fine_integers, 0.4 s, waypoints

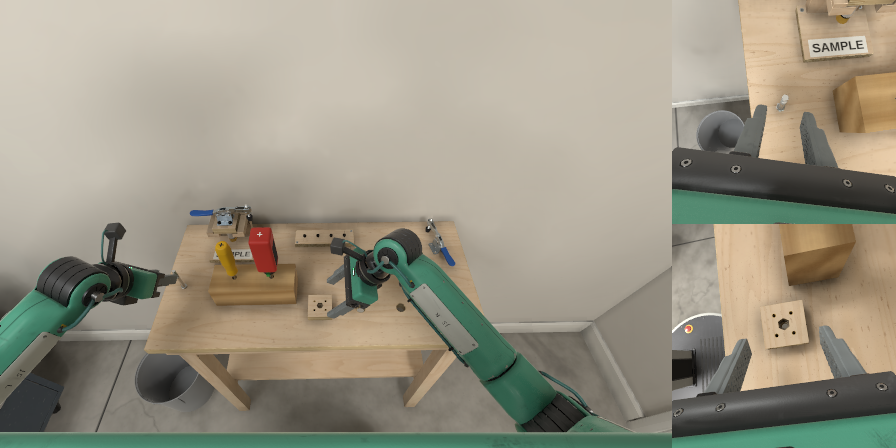R 478 7 62, -2 57 -82, 100 3 0, 72. L 507 384 97, 55 -14 -82, -26 -97 0, 36. Base. Head 0 50. Camera 130 2 731, 64 0 -77, 0 -100 0
47809,704,6239,-18433,-18954,-5821,7200,50668,38437,9663,29044,-3826,9097,3585,0,0,0,6,8737

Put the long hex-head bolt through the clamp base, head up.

47713,3054,2092,-18530,-18882,-5831,7200,53334,37672,5656,29078,-3696,9093,3585,1,11,1,10,8733
